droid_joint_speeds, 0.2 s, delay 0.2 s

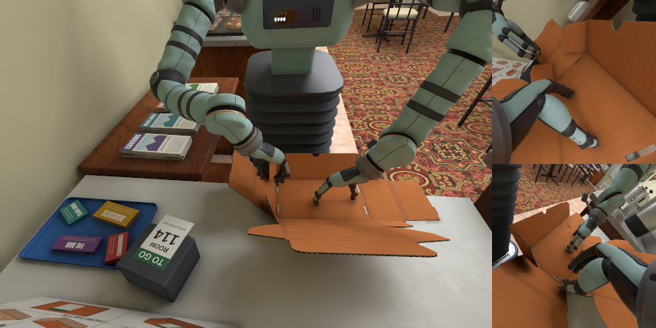R joints 42 31 -39 91 98 -92 -13, 439 -74 885, -5 -7 -100, 5 100 -7, 22, tips 13 23 104, 18 56 105, 4 58 105. L joints 88 34 -136 87 51 17 23, 424 99 793, 1 -3 -100, -15 99 -3, 81, tips 13 10 102, 18 -89 104, 4 -90 105. Torso joints 309. Base. Camera 894 -72 1324, -75 -9 -66, -7 100 -6

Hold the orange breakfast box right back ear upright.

[0.12, -0.09, 0.01, -0.31, 0.12, -0.08, -0.18, 0.67, 0.000, 0.000, 0.000, 0.000, 0.000, 0.000, 0.000, 0.000, 0.000, 0.00, 0.01, 0.01, 0.02, 0.01, -0.02, -0.01, 0.10, 0.000, 0.000, 0.000, 0.000, 0.000, 0.000, 0.000, 0.000, 0.000, 0.000, 0.000, 0.000, 0.00]
